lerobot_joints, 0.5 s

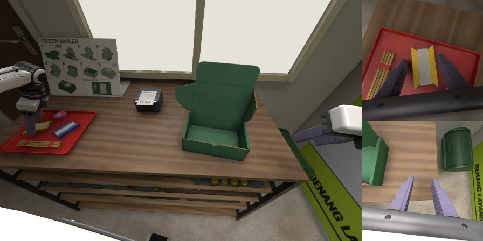R joints 115 69 -104 128 81 -78 57, 460 -280 152, 45 1 -89, 3 -100 0, 40. L joints 92 66 -111 48 75 -86 110, 386 741 22, -29 41 -86, 81 58 0, 68. Torso joints 270. Base. Camera 149 19 461, 69 17 -71, 24 -97 0
{"right_j1.pos": 115.5, "right_j2.pos": 69.5, "right_j3.pos": -103.8, "right_j4.pos": 127.5, "right_j5.pos": 80.9, "right_j6.pos": -77.9, "right_j7.pos": 57.4, "right_grip.pos": 31, "left_j1.pos": 92.1, "left_j2.pos": 66.0, "left_j3.pos": -111.4, "left_j4.pos": 47.7, "left_j5.pos": 75.0, "left_j6.pos": -85.7, "left_j7.pos": 110.1, "left_grip.pos": 53, "t1.pos": 269.9, "forward.pos": 0.0, "left.pos": 0.0, "turn_left.pos": 0.0}

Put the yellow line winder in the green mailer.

{"right_j1.pos": 115.5, "right_j2.pos": 69.5, "right_j3.pos": -103.8, "right_j4.pos": 127.5, "right_j5.pos": 80.9, "right_j6.pos": -77.9, "right_j7.pos": 57.4, "right_grip.pos": 31, "left_j1.pos": 92.2, "left_j2.pos": 66.3, "left_j3.pos": -111.3, "left_j4.pos": 48.1, "left_j5.pos": 74.9, "left_j6.pos": -85.8, "left_j7.pos": 110.2, "left_grip.pos": 32, "t1.pos": 269.9, "forward.pos": 0.0, "left.pos": 0.0, "turn_left.pos": 0.0}
